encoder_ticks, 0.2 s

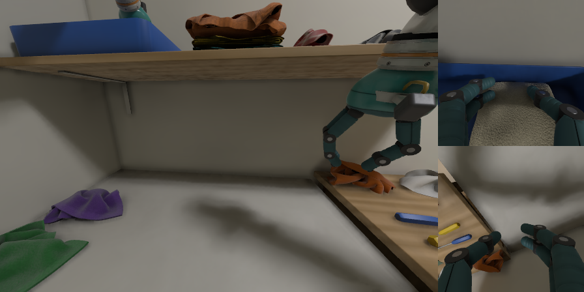R joints 65 63 -44 117 72 -97 -2, 460 -224 984, 27 -1 -96, 42 90 10, 31, tips 0 -24 145, 12 23 146, -12 23 146. L joints 108 39 -67 28 -107 63 -79, 787 283 1232, 74 8 -67, 0 -99 -12, 49, tips 0 34 145, 12 -33 147, -12 -33 146. Torso joints 484. Base. Head 3 17. Camera 201 5 1085, 95 5 -30, 5 -100 0
2789,2766,1548,3382,2872,946,2021,31,0,-24,145,12,23,146,-12,23,146,3282,2497,1283,2364,829,2764,1145,49,0,34,145,12,-33,147,-12,-33,146,484,0,0,2048,2082,2244

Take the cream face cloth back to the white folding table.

2789,2766,1548,3382,2872,946,2021,30,0,-24,145,12,23,147,-12,23,146,3273,2506,1281,2387,826,2761,1159,50,0,34,145,12,-33,147,-12,-33,146,484,0,0,2048,2083,2244
